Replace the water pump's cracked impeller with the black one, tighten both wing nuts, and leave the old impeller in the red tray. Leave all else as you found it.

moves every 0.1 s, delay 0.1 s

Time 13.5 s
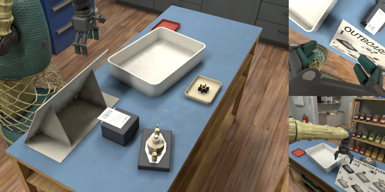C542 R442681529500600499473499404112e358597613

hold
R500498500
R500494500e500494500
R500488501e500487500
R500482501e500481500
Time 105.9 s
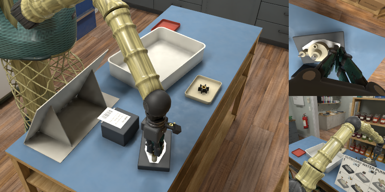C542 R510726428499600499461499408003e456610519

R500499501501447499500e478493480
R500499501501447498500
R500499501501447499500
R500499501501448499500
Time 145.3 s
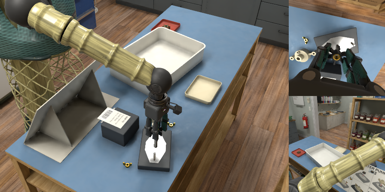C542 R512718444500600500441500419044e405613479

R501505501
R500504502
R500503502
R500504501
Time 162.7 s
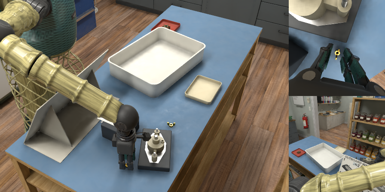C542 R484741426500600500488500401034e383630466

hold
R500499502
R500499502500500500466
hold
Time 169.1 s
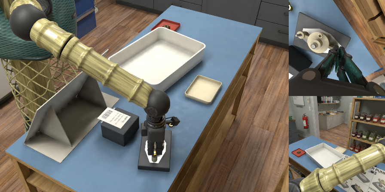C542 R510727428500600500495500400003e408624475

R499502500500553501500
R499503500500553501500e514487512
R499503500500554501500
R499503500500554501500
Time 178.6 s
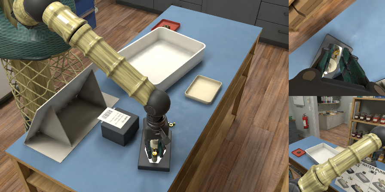C542 R510726428500600499401500485029e418613485

R500497502500491500500
R500495501500478500500
R500494500500464500500
R499493501500452500500e483511486
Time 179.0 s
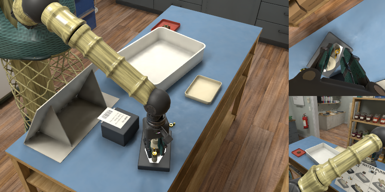C542 R510726429500600500405500470034e417614484

R499494501500446500500
R500495501500445499500
R501497501500445499500
R500499501500444500500e487516488
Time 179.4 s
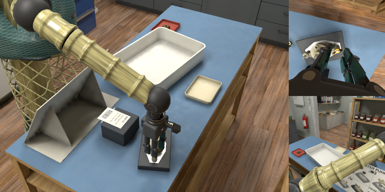C542 R510723429500600500451500413034e410618478

R500499501500445500500
R500499501500446500500
R500499501500446499500e490514491
R499499501500445499500
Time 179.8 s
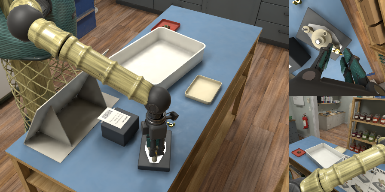C542 R510723429500600500532500405034e406624474

R499500501500445500500
R500501502499447500500e494513493
R500503502500449500500
R500506502500451499500
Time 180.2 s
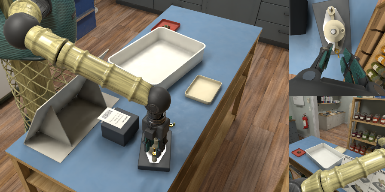C542 R510724429500600500590500457034e402629471

R500507501500458499500
R500505501500474500500
R500501502
hold
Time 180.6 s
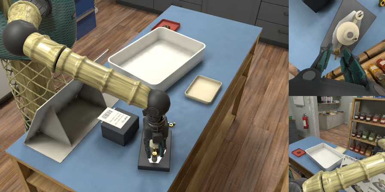C542 R510727428500600500599500515034e401633469

hold
R500498502499500500466
hold
hold
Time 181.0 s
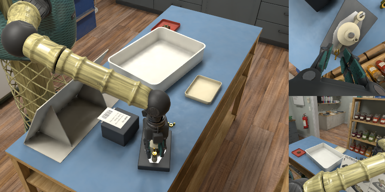C542 R510727428500600500599500516033e401633469

hold
hold
hold
R500499502500504500500e500509497
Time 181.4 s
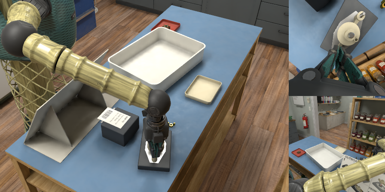C542 R510727428500600500599500516003e401632469

R500499502500522500500e501505499
R500499502500541500500
R500499503500551500500
R500499503500553500500
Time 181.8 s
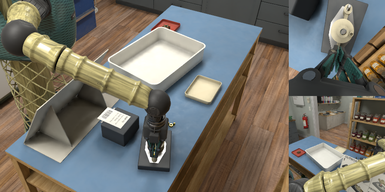C542 R510727428500600500597500475003e401631470

R500499503500553500500e507496504
R499499503500552500500
R499499503500552500500
R499499503501552501500e511497505
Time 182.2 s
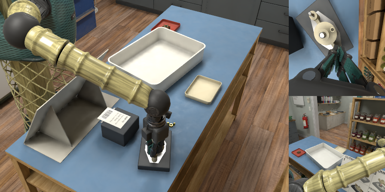C542 R510727428500600499551499414003e404626473

R499500503501553500500
R499500503500553500500
R499500504500552501500e513496507
R499500504500553501500e513497507
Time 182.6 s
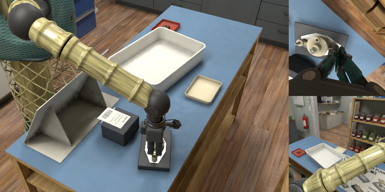C542 R510727428501600500475500403003e408620477

R499500504500553501500e514497508
R499500504501552501500
R499500504501553501500
R499500504500549501500
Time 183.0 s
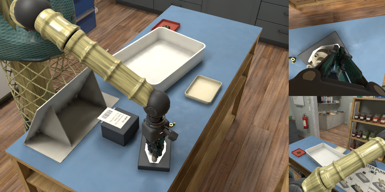C542 R510727428501600500414501450003e413614482

R499500504500530501500
R499500504501511501500
hold
hold
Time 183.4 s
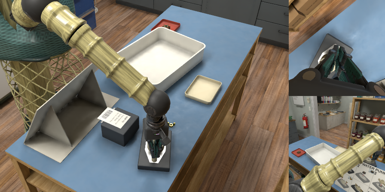C542 R510727428500600499401500485003e418610487

R499500501500500500500
hold
hold
hold
R499500500500500500500
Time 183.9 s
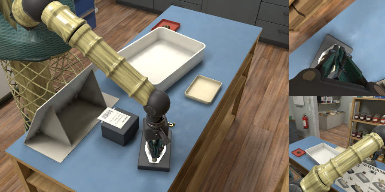C542 R510727428500600499401500486003e418611486

hold
hold
hold
hold
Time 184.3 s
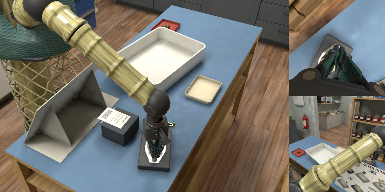C542 R510727428500600499401500486003e418611486

hold
hold
hold
hold
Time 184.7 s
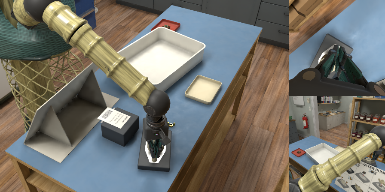C542 R510727428500600499401500486003e418612485

R499500501500500500528
R500500503501499500500
R500499504
R500498503500499500500
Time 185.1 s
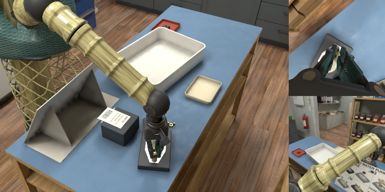C542 R510727428500600500401500485024e418613485

hold
hold
R500498501500494500500
R500496501500482500500
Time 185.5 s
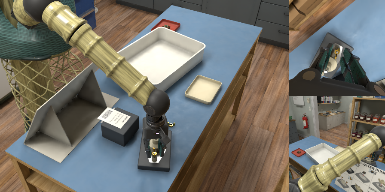C542 R510726429500600500401500484034e418613485

R500494501500467500500
R500493501500454500500e485510487
R500494500500446500500e482514485
R500495500500445500500e484514486
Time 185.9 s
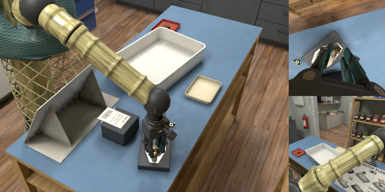C542 R510725429500600500418500442034e414615482

R500497501500445500500e486514488
R500498501500445499500
R500499501500445499500
R500498501500445500500
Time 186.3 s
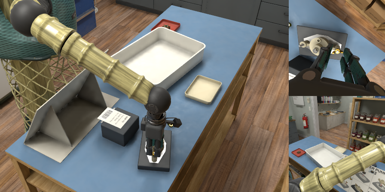C542 R510724429500600500487500401034e408621476

R500499502499445500500e490515490
R500499502500446499500
R499499501500446499500
R500500501500446500500
